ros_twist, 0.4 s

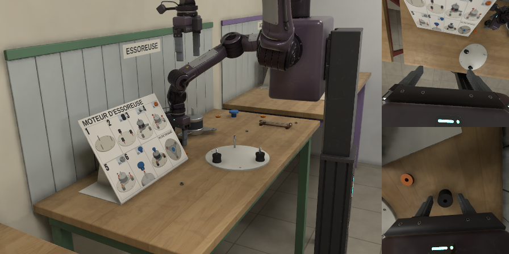R 560 -13 23, 0 0 -100, 95 -31 0, 62. L 343 296 452, 0 0 -100, 0 -100 0, 110. Base. Camera -227 1443 619, 42 -85 -31, -90 -44 -3

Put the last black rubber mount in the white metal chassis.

right_twist: {linear: {x: 0.000, y: -0.002, z: -0.009}, angular: {x: 0.00, y: 0.00, z: 0.00}}
right_gripper: {position: 0.030}
left_twist: {linear: {x: 0.000, y: 0.000, z: 0.000}, angular: {x: 0.00, y: 0.00, z: 0.00}}
left_gripper: {position: 0.110}
cmd_vel: {linear: {x: 0.000, y: 0.000}, angular: {z: 0.000}}
